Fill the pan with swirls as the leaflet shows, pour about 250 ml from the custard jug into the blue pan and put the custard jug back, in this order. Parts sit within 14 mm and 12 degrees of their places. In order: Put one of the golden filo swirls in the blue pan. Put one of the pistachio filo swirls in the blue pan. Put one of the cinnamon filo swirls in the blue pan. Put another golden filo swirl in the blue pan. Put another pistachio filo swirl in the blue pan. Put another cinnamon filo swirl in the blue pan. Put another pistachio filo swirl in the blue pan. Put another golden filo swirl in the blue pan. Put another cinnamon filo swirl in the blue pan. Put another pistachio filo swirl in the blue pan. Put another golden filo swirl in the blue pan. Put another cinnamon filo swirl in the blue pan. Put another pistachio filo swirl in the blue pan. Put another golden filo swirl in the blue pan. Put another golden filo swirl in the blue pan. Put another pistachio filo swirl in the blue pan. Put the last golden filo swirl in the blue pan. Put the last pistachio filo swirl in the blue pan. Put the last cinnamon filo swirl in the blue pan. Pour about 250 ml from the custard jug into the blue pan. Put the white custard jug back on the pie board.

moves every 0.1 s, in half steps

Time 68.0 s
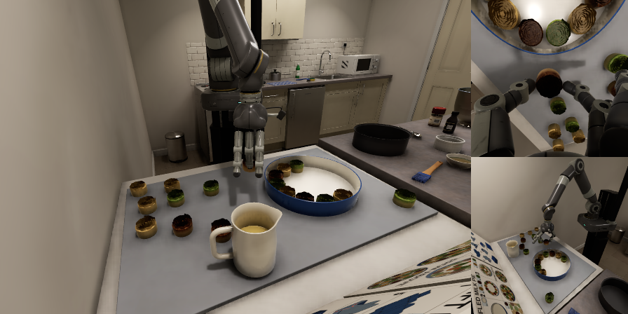C525 R510576411500600496487496401048t500463676i530614666m500534678r470613667e479438477

R604498479
R603500482
R602500480e544526469
R602500480
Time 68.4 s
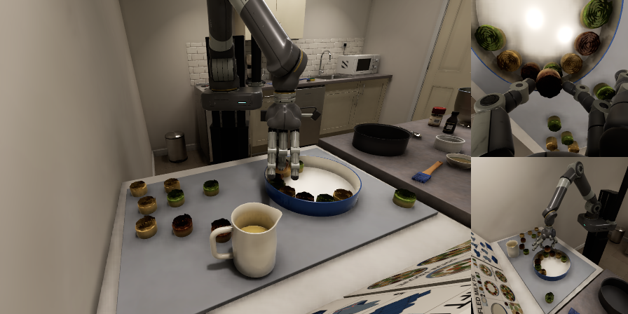C525 R536576406499600497487497401047t500463676i530614666m500534678r470613667e489443470

R602500480
R603500482
R602500480
R600500481
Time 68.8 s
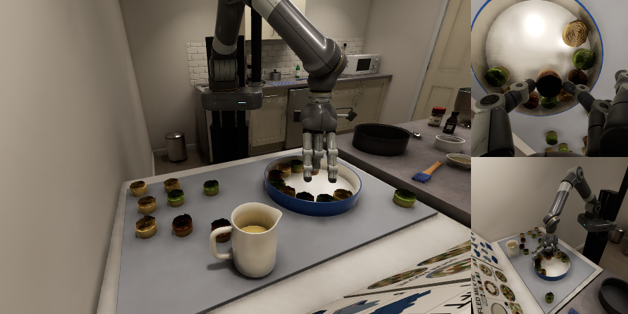C525 R559576402499600497487497401047t500463676i530614666m500534678r470613667e502450465

R600500481
R600502481
R596504480
R572514486e543546483
